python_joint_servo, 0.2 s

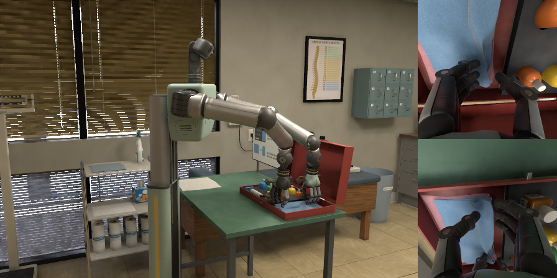R joints 83 2 -117 77 -59 3 41, 489 36 45, -6 7 -100, -59 81 9, 26, tips 0 -22 145, 23 21 147, 0 21 146, -23 21 146. L joints 80 1 -123 39 -66 16 79, 631 142 37, -6 10 -99, -57 81 12, 28, tips 0 23 145, 23 -22 147, 0 -22 147, -23 -22 147. Torso joints 834. Base. Camera 519 -1671 631, -22 96 -15, 97 23 0
right.servo_j([1.443, 0.028, -2.045, 1.339, -1.026, 0.049, 0.709])
right.gripper.move(0.026)
right.move_thumb(0.000, -0.022, 0.145)
right.move_index(0.023, 0.021, 0.147)
right.move_middle(0.000, 0.021, 0.146)
right.move_ring(-0.023, 0.021, 0.146)
left.servo_j([1.392, 0.022, -2.151, 0.682, -1.159, 0.286, 1.379])
left.gripper.move(0.028)
left.move_thumb(0.000, 0.023, 0.145)
left.move_index(0.023, -0.022, 0.147)
left.move_middle(0.000, -0.022, 0.147)
left.move_ring(-0.023, -0.022, 0.147)
torso.move(0.834)
base.move(0.000, 0.000, 0.000)

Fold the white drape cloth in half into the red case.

right.servo_j([1.445, 0.057, -2.026, 1.360, -1.011, 0.072, 0.697])
right.move_thumb(0.000, -0.023, 0.145)
right.move_middle(0.000, 0.021, 0.147)
right.move_ring(-0.023, 0.020, 0.147)
left.servo_j([1.386, -0.068, -2.248, 0.560, -1.215, 0.385, 1.353])
